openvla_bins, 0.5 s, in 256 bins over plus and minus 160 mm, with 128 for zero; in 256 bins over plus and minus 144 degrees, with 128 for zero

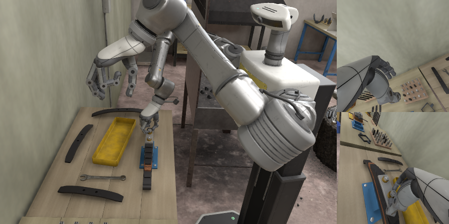R -90 95 1365, -3 85 52, -73 34 -59, 12, tips 16 31 122, 18 71 124, 7 47 80, -11 44 71. L -130 -51 679, -5 86 52, 98 -6 19, 49, tips 13 -18 134, 25 -83 135, 6 -83 135, -11 -44 71. Base. Camera 939, 5 -85 -52

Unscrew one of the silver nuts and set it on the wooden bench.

128 128 127 126 177 157 28 128 128 128 128 128 128 128 128 128 128 128 129 127 129 127 128 128 128 121 128 128 128 128 128 128 128 128 128 128 128 128 128 128 128
